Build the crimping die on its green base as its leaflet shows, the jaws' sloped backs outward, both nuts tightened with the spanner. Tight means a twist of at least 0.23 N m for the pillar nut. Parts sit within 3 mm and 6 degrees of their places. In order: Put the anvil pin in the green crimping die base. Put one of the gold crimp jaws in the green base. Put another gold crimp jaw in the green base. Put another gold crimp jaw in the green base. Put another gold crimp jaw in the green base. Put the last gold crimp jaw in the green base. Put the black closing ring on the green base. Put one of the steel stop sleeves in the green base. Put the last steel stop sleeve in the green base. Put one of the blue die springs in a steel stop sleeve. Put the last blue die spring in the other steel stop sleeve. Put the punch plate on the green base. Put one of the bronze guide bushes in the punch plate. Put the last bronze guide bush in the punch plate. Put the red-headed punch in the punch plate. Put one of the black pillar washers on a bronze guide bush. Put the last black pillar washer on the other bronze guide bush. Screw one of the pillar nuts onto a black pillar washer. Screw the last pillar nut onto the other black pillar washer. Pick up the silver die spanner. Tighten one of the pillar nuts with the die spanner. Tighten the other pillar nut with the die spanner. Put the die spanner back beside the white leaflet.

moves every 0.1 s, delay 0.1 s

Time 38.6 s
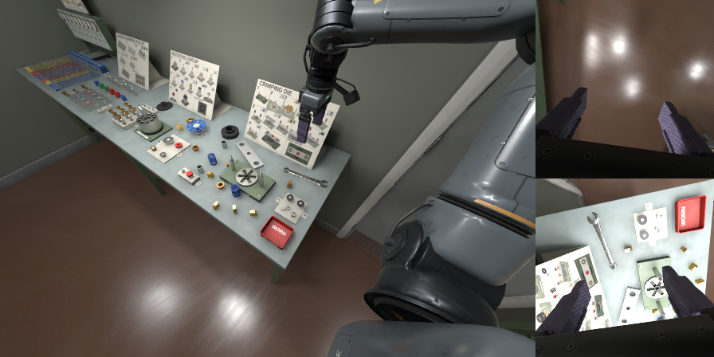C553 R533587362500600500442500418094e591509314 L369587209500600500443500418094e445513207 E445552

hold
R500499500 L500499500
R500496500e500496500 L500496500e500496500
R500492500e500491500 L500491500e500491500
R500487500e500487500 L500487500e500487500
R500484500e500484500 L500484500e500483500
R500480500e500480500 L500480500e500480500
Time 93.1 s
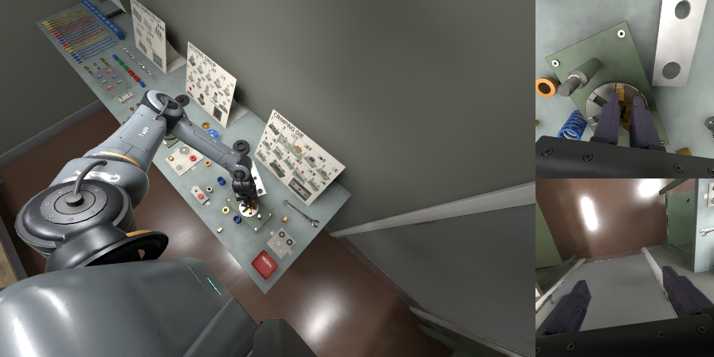C569 R620587180500600500430500572094e562509131 L475720306500600500599500517018e424603337 E545569

L541497477500523500500e547507497
L542500476500524500500e551507494
L542500476500523500500e550506491
L541500475500523500500
L543500476500524500503
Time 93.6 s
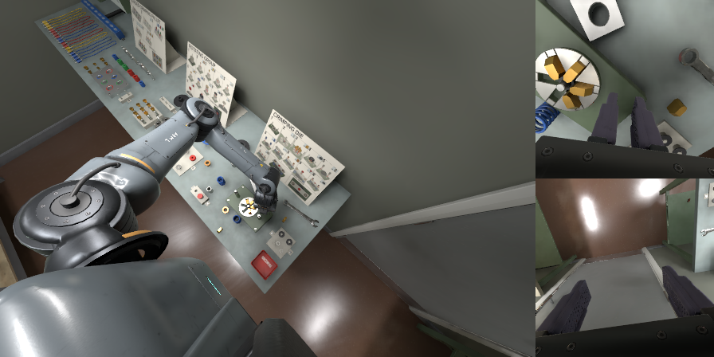C569 R620587180500600500430500572094e562509131 L497719292500600500596500474021e448607334 E545569

L541501476500523500500
L538502478500521500500
L527505485500515500500
L516507492500509500500
L505505496500504500500
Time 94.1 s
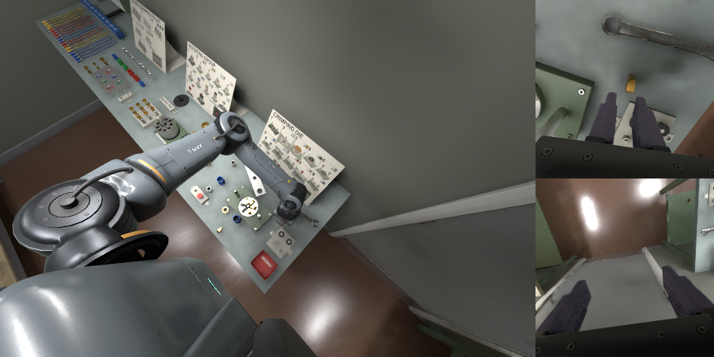C569 R620587180500600500430500572094e562509131 L516720281500600500580500441024e470609324 E545569

hold
hold
L500500501
L500502500
L500507500
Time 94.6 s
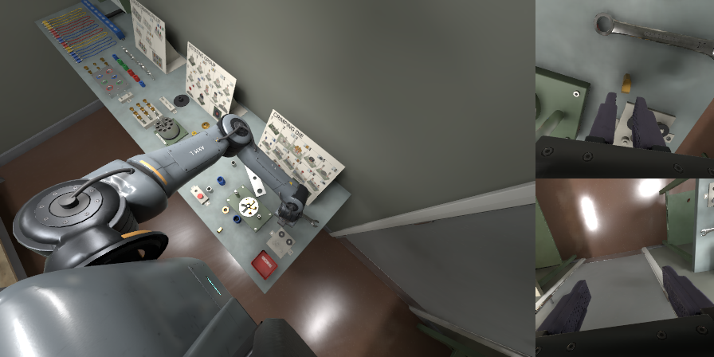C569 R620587180500600500430500572094e562509131 L517721281500600500579500439024e472610323 E545569

L500514500
L500518500
L500519500
L500517500
L500512500
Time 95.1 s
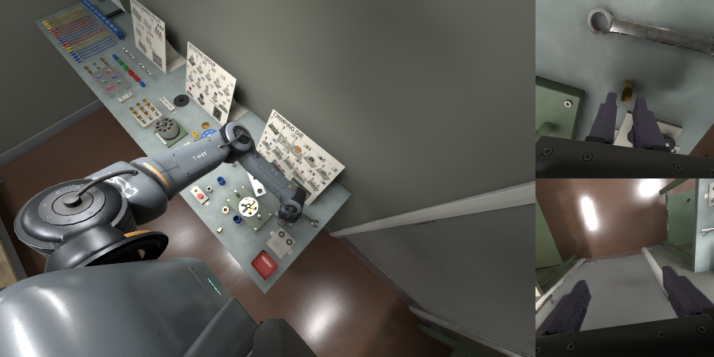C569 R620587180500600500430500572094e562509131 L517730281500600500579500439024e472614320 E545569

L500506500
L500503500
hold
hold
L500500500500500500476
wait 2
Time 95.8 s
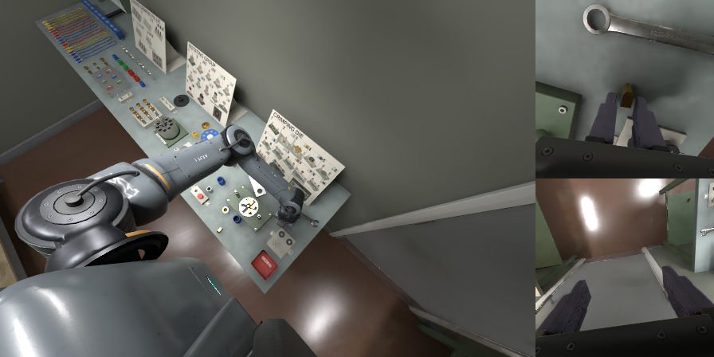C569 R620587180500600500430500572094e562509131 L517732281500600500579500439024e472616319 E545569

hold
hold
hold
L500498500
L498491500
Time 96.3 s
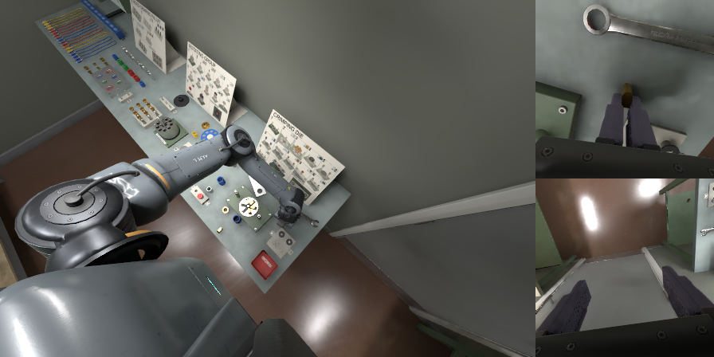C569 R620587180500600500430500572094e562509131 L517732281500600500579500439011e472616319 E545569

L495482501500501500500e497488511
L485472504e490481519
L475464507500502500500
L468462508500503500500
L466462507500503500500
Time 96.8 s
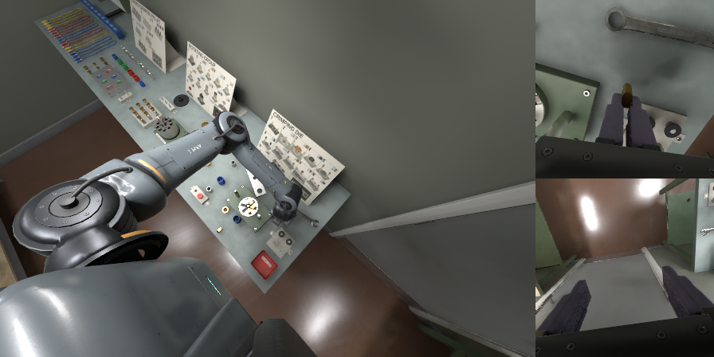C569 R620587180500600500430500572094e562509131 L511720282500600500578500438011e467608326 E545569

L465462507500503501500
L464464508500503501500
L461474509500503500500
L457489509500503500500
L456509509500504501500e461497506
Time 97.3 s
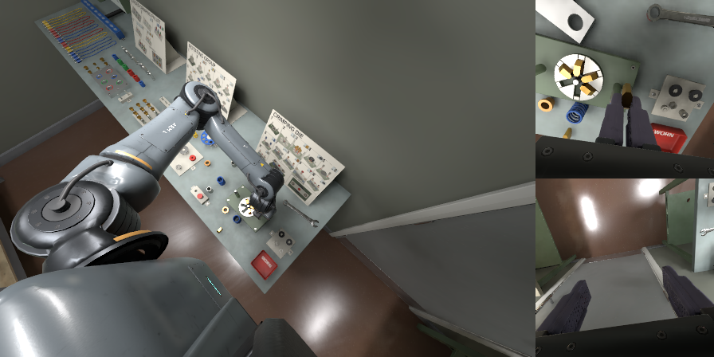C569 R620587180500600500430500572094e562509131 L491701287501600500574500433011e450596338 E545569

L459525508500504501500e464504502
L463533508500503500500e466509498
L467534507500502500500e465514495
L479529505e473516493
L490521502500501500500
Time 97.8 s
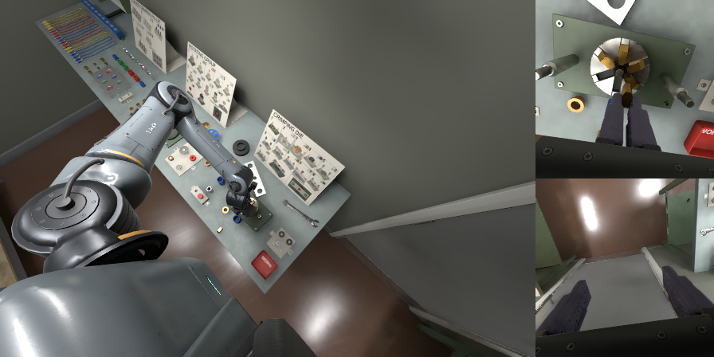C569 R620587180500600500430500572094e562509131 L470714292500600500570500429011e430600339 E545569

L498511501
hold
hold
hold
L501505500
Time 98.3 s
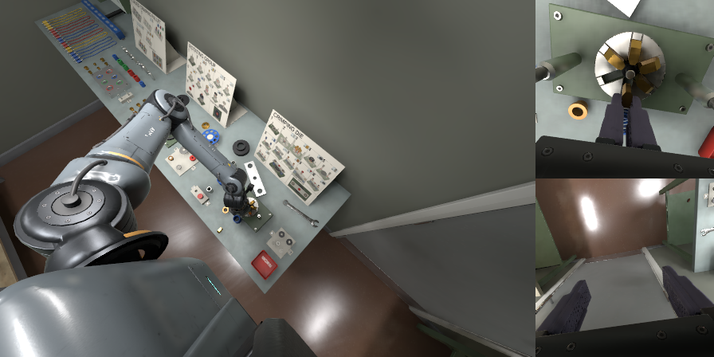C569 R620587180500600500430500572094e562509131 L467720292500600500570500428011e427603337 E545569

L501510500
L501511499
L501509500
L500508500
L500508500
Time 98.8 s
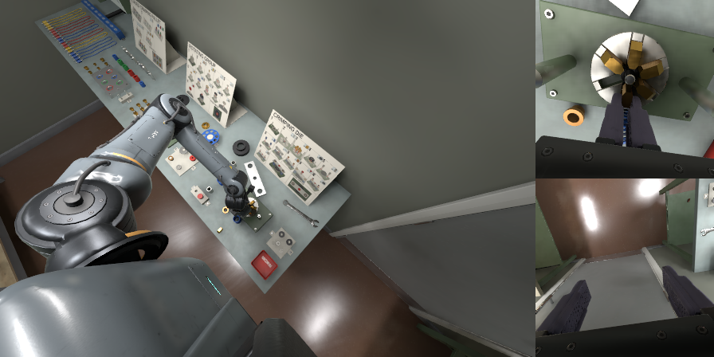C569 R620587180500600500430500572094e562509131 L467725292499600500570501428011e428605336 E545569

L500505500
hold
hold
L500500500500500499510
L500500500500500499507
hold
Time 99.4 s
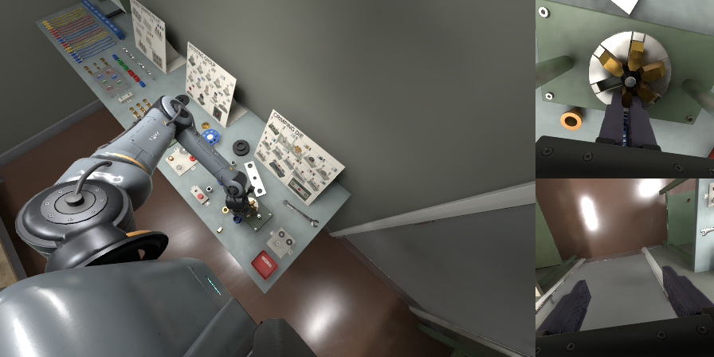C569 R620587180500600500430500572094e562509131 L467726292500600500570500428011e428606336 E545569

hold
hold
hold
L500495500
L499485500
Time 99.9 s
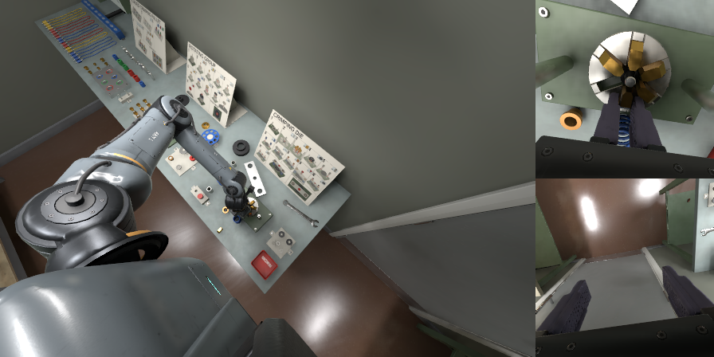C569 R620587180500600500430500572094e562509131 L467726292500600500570500428018e428606336 E545569

L490481493500499500500
L476485481500498500500
L463492470500498501500
L458497467500498501500e466507491
L457500466500498500500e458509486
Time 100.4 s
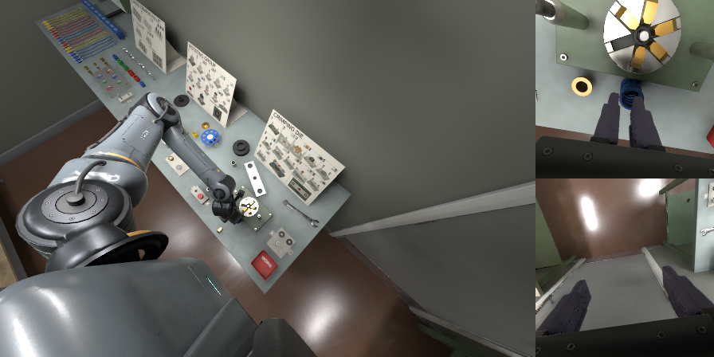C569 R620587180500600500430500572094e562509131 L455719283500600500571500430018e420604336 E545569

L457501467500498500500e459506485
L465503473500498500500e465505485
L477507482e477505488
L487507490
L496504497
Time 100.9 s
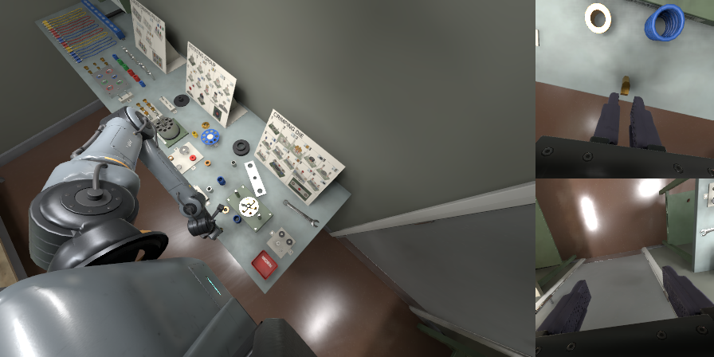C569 R620587180500600500430500572094e562509131 L437721269499600500574500432018e401608329 E545569

hold
L500500500500499500500
hold
hold
L501507500
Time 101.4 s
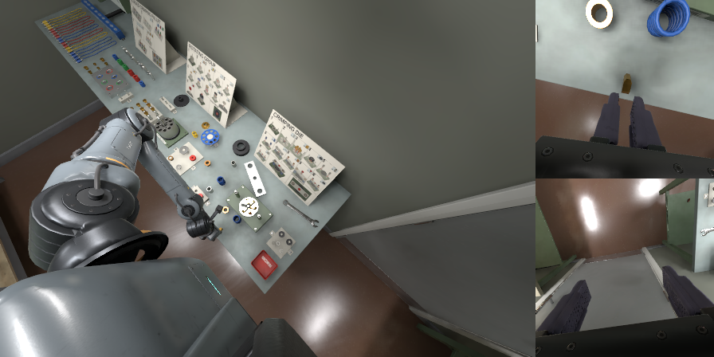C569 R620587180500600500430500572094e562509131 L436721269500600500574500433018e401609328 E545569

L501514500
L501519499500501500500
L500520500
L500516500
L500511500
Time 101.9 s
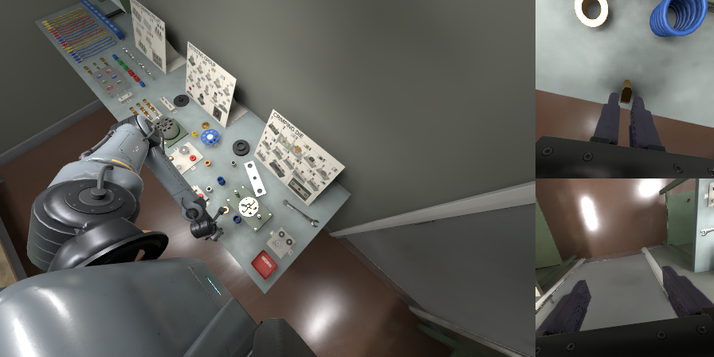C569 R620587180500600500430500572094e562509131 L437730269500600500574501432018e404613327 E545569

L500507500
L500503500499500500482
hold
hold
hold
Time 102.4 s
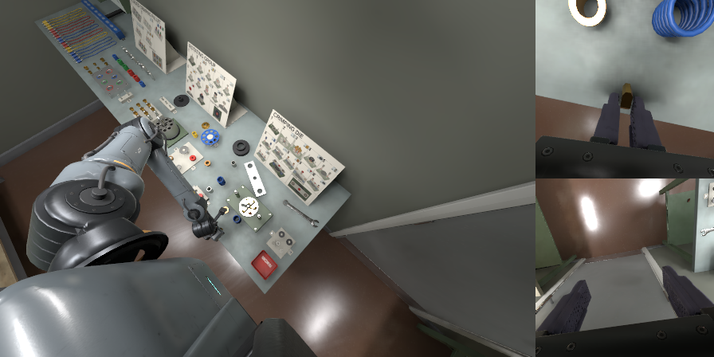C569 R620587180500600500430500572094e562509131 L437732269500600500574500432018e405615326 E545569

hold
hold
L500499500
L501492501500502500500
L504483505501505499500
L512475515501513500500
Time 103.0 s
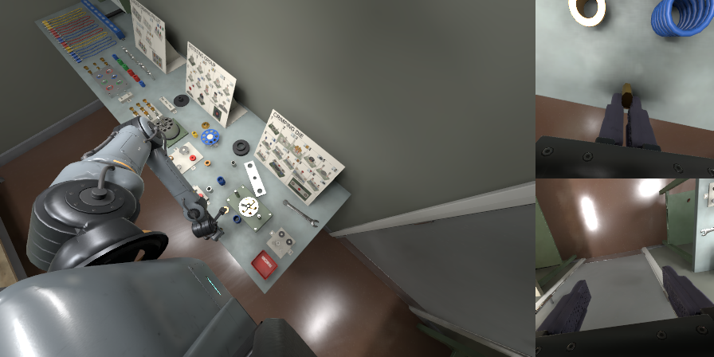C569 R620587180500600500430500572094e562509131 L437731269500600499573500431011e405614327 E545569

L520470524500523500500
L527471531500529500500
L529476534500532501500e517480516
L532485535500535501500e523485515
L533493538500537500500e524487513
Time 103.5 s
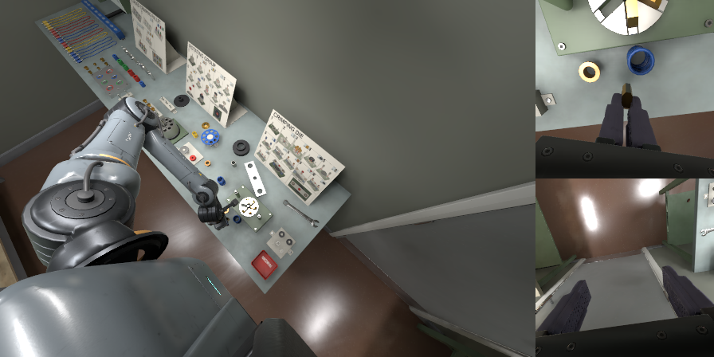C569 R620587180500600500430500572094e562509131 L448717282500600500537500407011e407603333 E545569

L532499538500537500500
L530503535500534500500
L521510523500523500500
L510514511500511500500
L503510503
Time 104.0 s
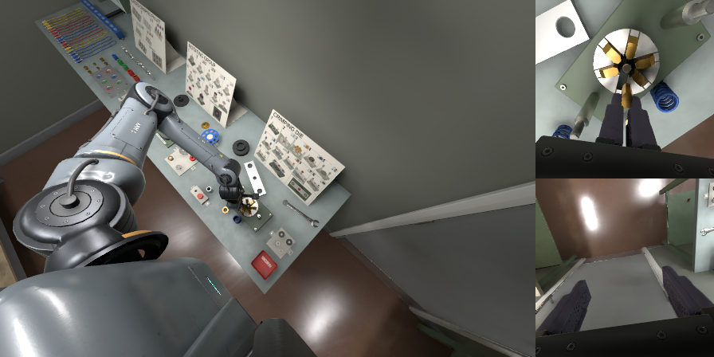C569 R620587180500600500430500572094e562509131 L464717300500600500476500403011e419598338 E545569

hold
hold
hold
L500506500
L500511500
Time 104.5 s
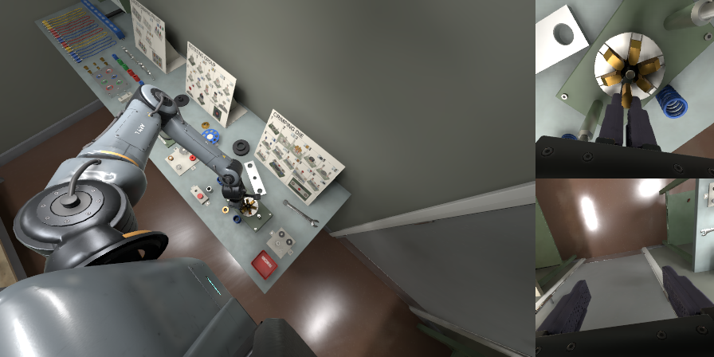C569 R620587180500600500430500572094e562509131 L465719301500600500473500404011e420600338 E545569

L500510499
L499508499
L500508500
L500508500
L500505500
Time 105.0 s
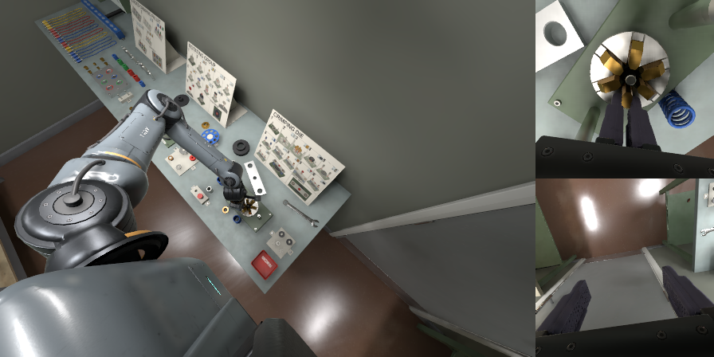C569 R620587180500600500430500572094e562509131 L465725301500600500473500404011e422603337 E545569

hold
hold
L500500500500500500510
L500500500500500500507
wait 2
L500499500
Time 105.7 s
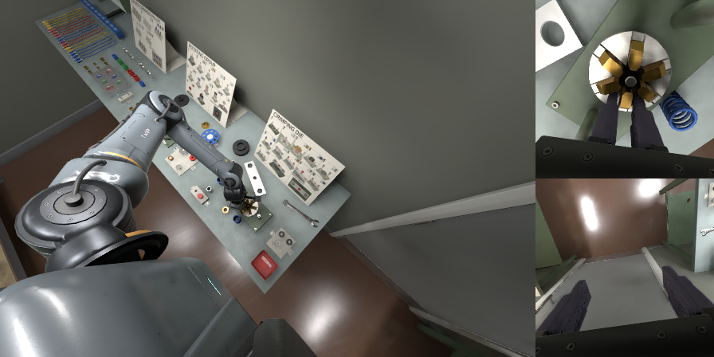C569 R620587180500600500430500572094e562509131 L465726301500600500473500404021e423603337 E545569

L500491500
L500480500
L500467501
L500458502500498500505
L499459508500490500500e485476504
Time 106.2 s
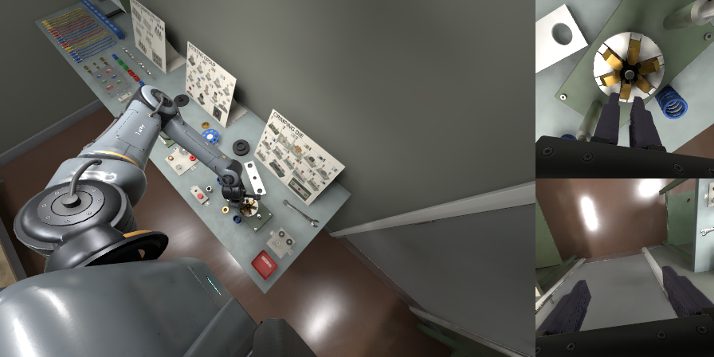C569 R620587180500600500430500572094e562509131 L465717301500600500473500404018e419599338 E545569

L498466516500479501514
L498480524500469501500
L497494528500463500514
L497500529500461500500
L497501529500461500505
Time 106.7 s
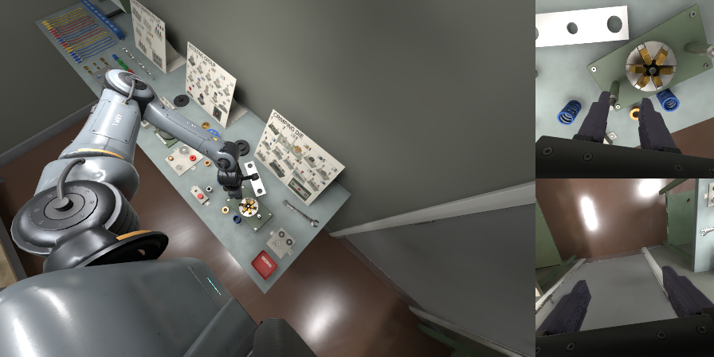C569 R620587180500600500430500572094e562509131 L464703311500600500517500401040e410590339 E545569

L497502530500461500500
L497503529500461500503e494496499
L497504529500461500500e497496500
L497506530500461500503
L497506530500461500500
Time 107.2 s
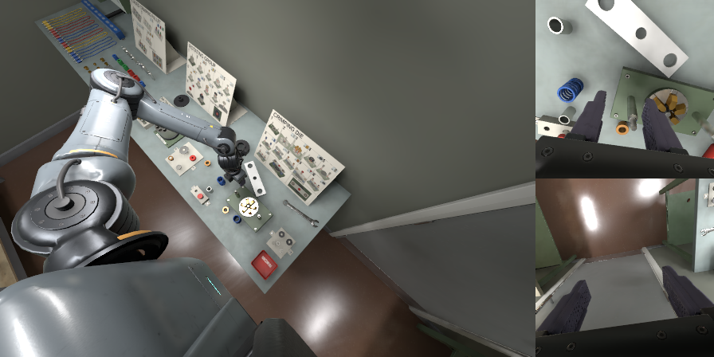C569 R620587180500600500430500572094e562509131 L463705327500600500580500440048e406588338 E545569

L497506529501462500503
L497506529501462500500
L497506529500461500503
L497505530500461500500
L498505530500461500503
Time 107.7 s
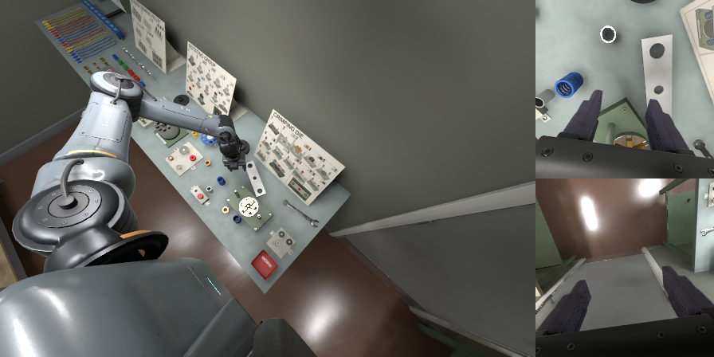C569 R620587180500600500430500572094e562509131 L461708343500600500599500510057e405590337 E545569

L497506529500461500500
L497506529501461500503e506504501
L497506529501461500500e509504502
L498505530500461500503
L497505530500461500500
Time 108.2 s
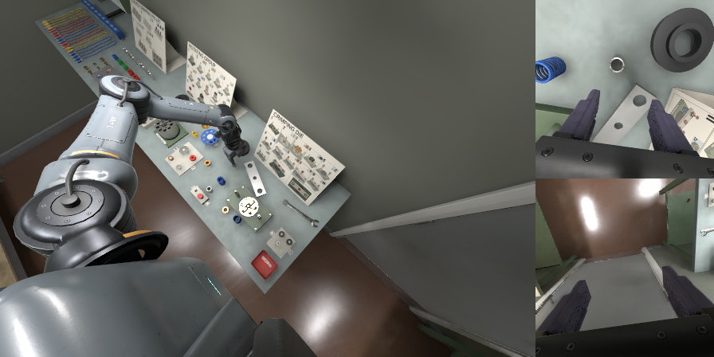C569 R620587180500600500430500572094e562509131 L460711360500600500566500575063e409592338 E545569

L496506529500462500503
L496506529500462500500
L497506529501461500503
L498506530501461500500
L497507528500463500500
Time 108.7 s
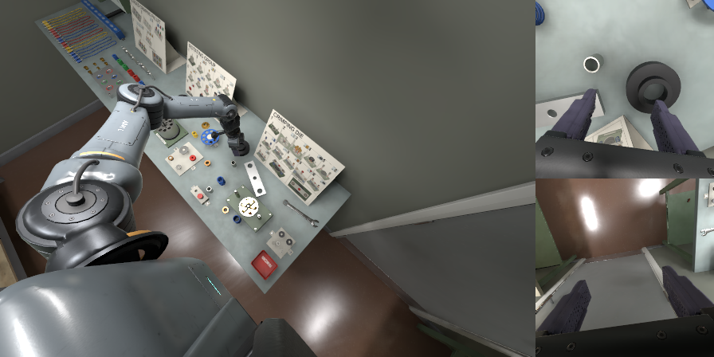C569 R620587180500600500430500572094e562509131 L459714376500600500497500600072e415598337 E545569

L498509522500471500500
L498511514500480500500
L499507507500490500500
hold
hold
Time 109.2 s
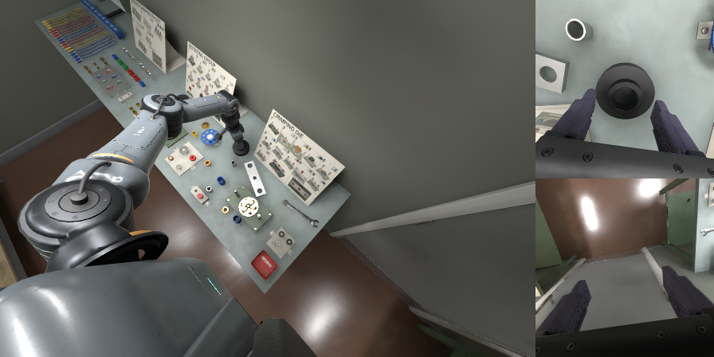C569 R620587180500600500430500572094e562509131 L458719386500600499451501587072e425605336 E545569

hold
L501507500
L501514501
L501519500
L500520501501500500500
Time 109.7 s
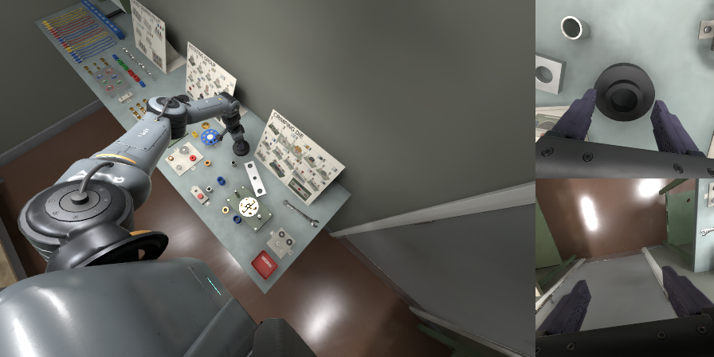C569 R620587180500600500430500572094e562509131 L458722386500600499451501587072e428607336 E545569

L500516500
L501512500
L500507501
L500503500
hold
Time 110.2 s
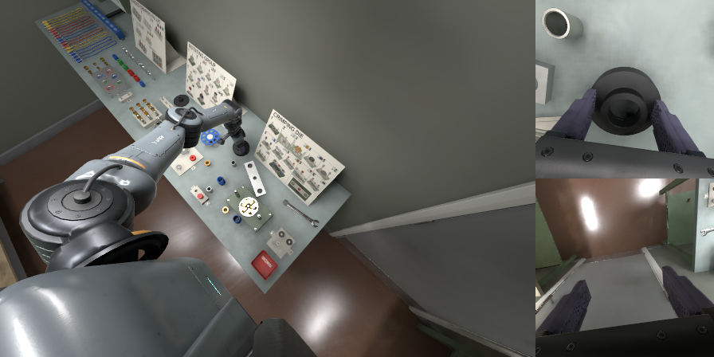C569 R620587180500600500430500572094e562509131 L458729387500600500451500587072e437613332 E545569

hold
hold
L500500501500500500460
L500500501500500500460
L501500500500500500460
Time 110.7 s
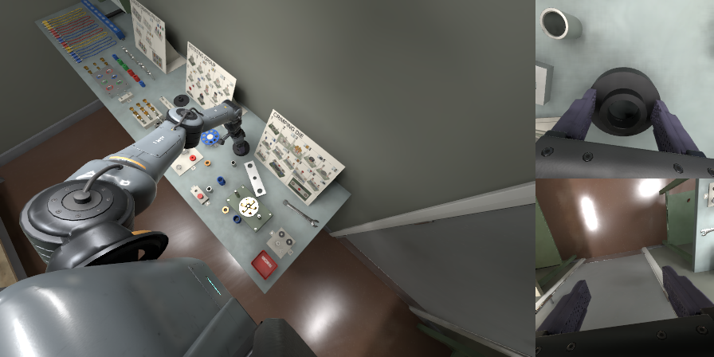C569 R620587180500600500430500572094e562509131 L458730387500600500451500587072e437613332 E545569

hold
L500500500500500500460
L500500500500500500490
L500495500500500500490
L500487500500500500490
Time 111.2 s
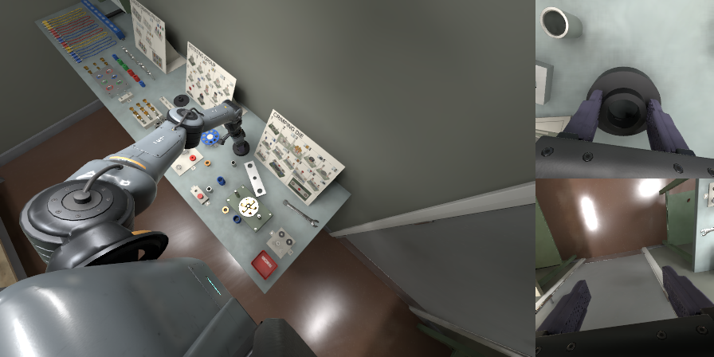C569 R620587180500600500430500572094e562509131 L458730387500600500451500587058e437613332 E545569

L500472502
L500458503e465469514
L500448502
L500445500
L502452490
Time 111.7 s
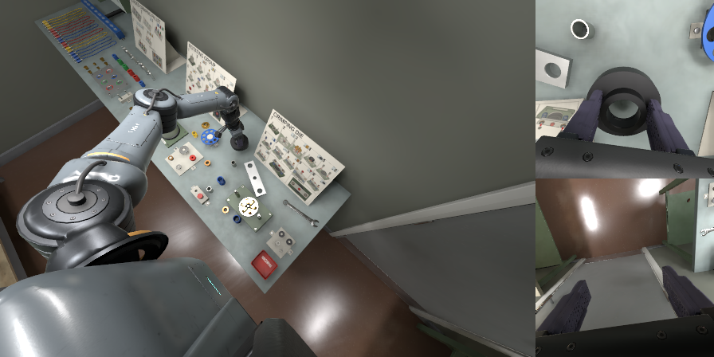C569 R620587180500600500430500572094e562509131 L458711386500600500451499587058e422601338 E545569

L505466474
L508480459
L509490452
L508494451
L509495450
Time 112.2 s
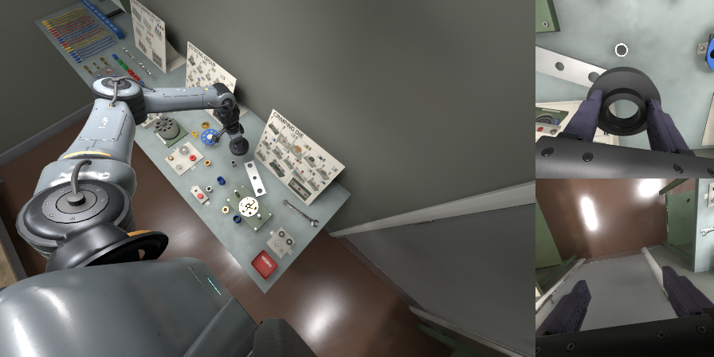C569 R620587180500600500430500572094e562509131 L461698367500600501451499587058e406592337 E545569

L509495450e490496497
L509496450e494497498
L509495451e496501498
L509495451e499503499
L508496450e503506499
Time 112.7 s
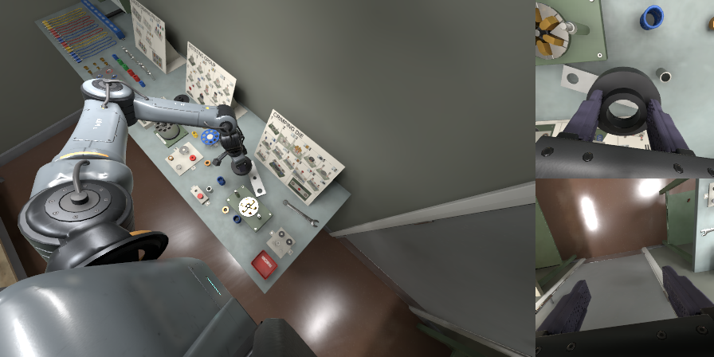C569 R620587180500600500430500572094e562509131 L465697340500600501451499587058e401592335 E545569

L509496450e506507500
L509497450e510509501
L509497450e514512501
L508500450e517516500
L508503451e521520499
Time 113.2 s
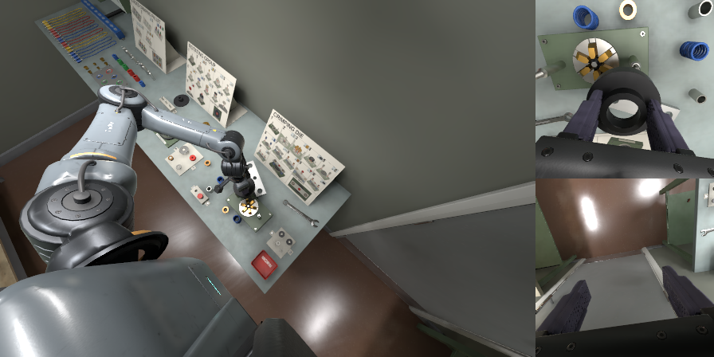C569 R620587180500600500430500572094e562509131 L469696312500600501451499587058e405596335 E545569

L507514461e519522497
L504530478e513521494
L501535492e506517493
L500527499e502511495
L500515502
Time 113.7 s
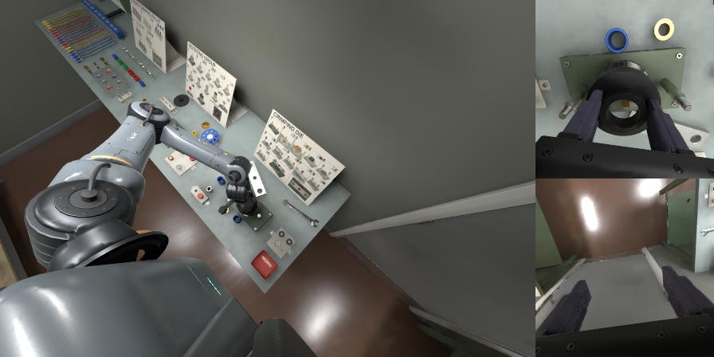C569 R620587180500600500430500572094e562509131 L472709297500600500451500587058e413608333 E545569

hold
L500498501
hold
hold
L500503501
L501509501
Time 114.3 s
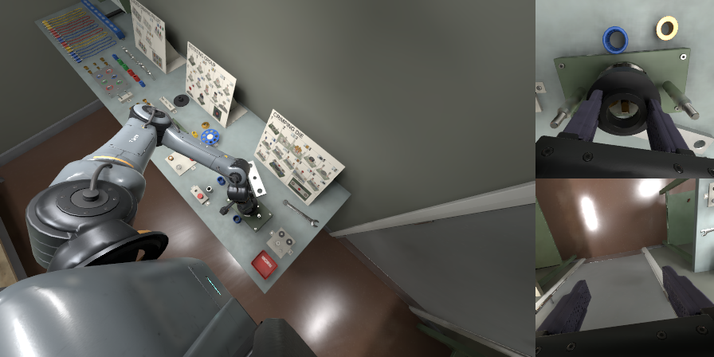C569 R620587180500600500430500572094e562509131 L472712297500600500451500587058e414610332 E545569

L501512501
L500511501
L499509501
L500507500
L500503500
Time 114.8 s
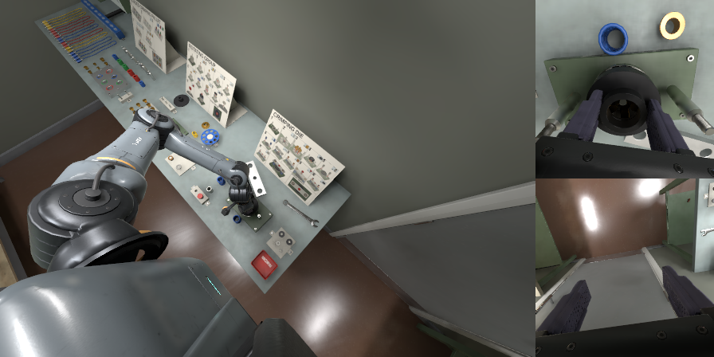C569 R620587180500600500430500572094e562509131 L472719298500600500451500587058e414612331 E545569

hold
hold
L500500501500500500510
L500500501500500500508
hold
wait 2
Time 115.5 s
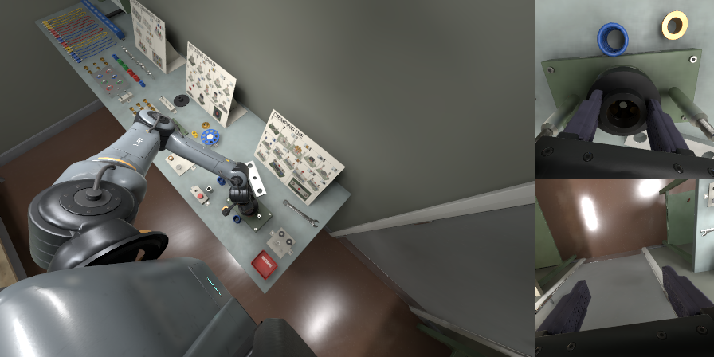C569 R620587180500600500430500572094e562509131 L472720298500600500451500587058e415613330 E545569

hold
L500496499
L500487499
L499474500
L498462501
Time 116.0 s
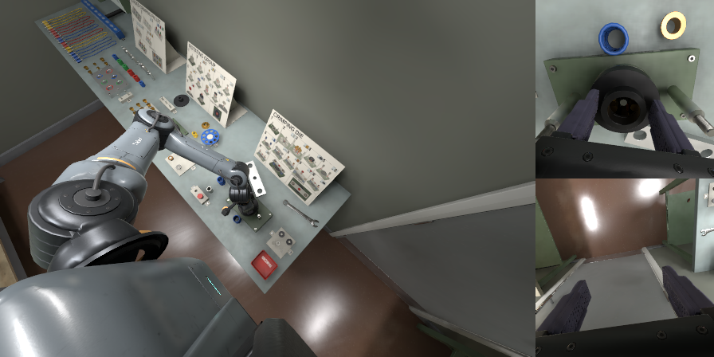C569 R620587180500600500430500572094e562509131 L472718297500600500451500587066e414612331 E545569

L489464507500502500489
L472477514500504500500
L459491519500506500480
L454500521500507500500
L455507521500507500490
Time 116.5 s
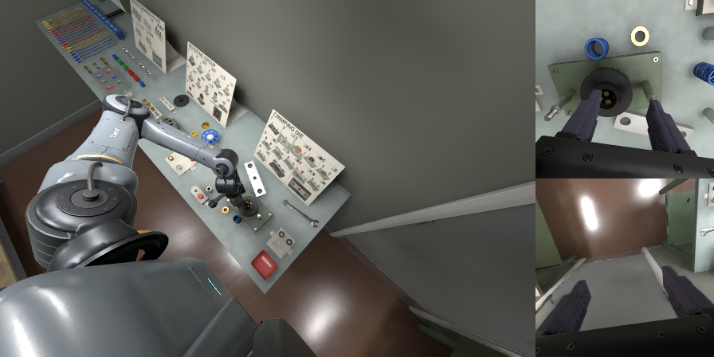C569 R620587180500600500430500572094e562509131 L461704303500600500456500590053e401600332 E545569

L455513521500506500500
L455516521500506500500
L456517521500506500500
L457517520500507500495
L458517520500507500500
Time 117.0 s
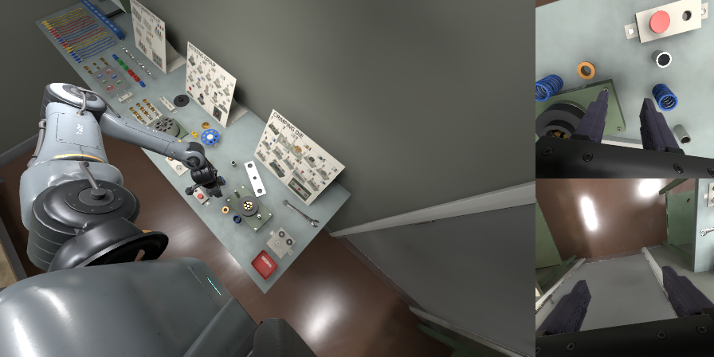C569 R620587180500600500430500572094e562509131 L436710315500600500468500595043e383587326 E545569

L465516516500505500500
L478514510500503500500
L490510505
L497505501
L499501500
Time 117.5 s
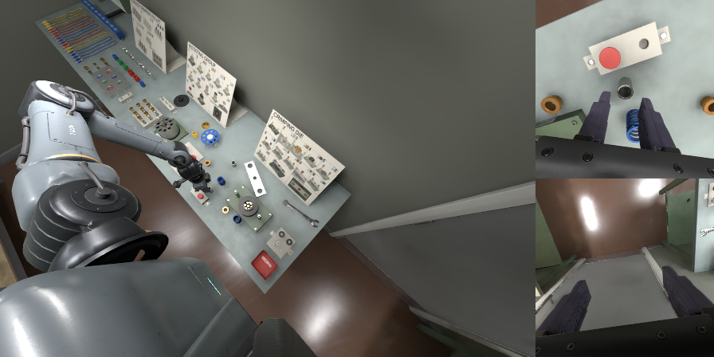C569 R620587180500600500430500572094e562509131 L421718322500600500476500597038e380585324 E545569

L500500500
hold
L500504500
L501512500
L501518499
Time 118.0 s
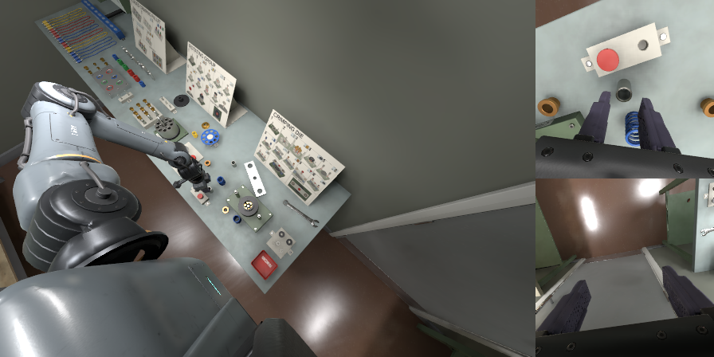C569 R620587180500600500430500572094e562509131 L421720323500600500475500597038e380586324 E545569

L501521499e511514505
L500519500
L501515502
L499510500
L499505499
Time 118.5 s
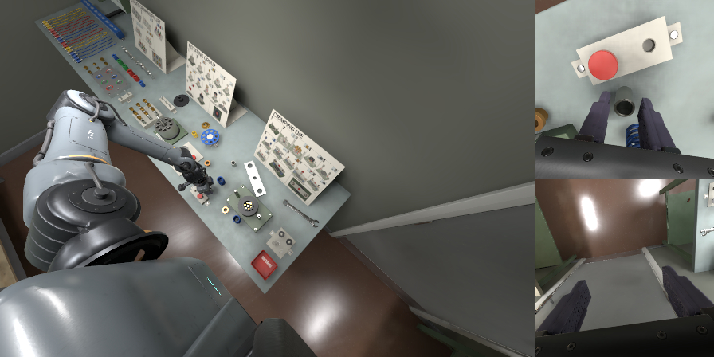C569 R620587180500600500430500572094e562509131 L421730322500600500475500597038e385593326 E545569

L500502500
hold
hold
L500499500500500500462
hold
L500500501
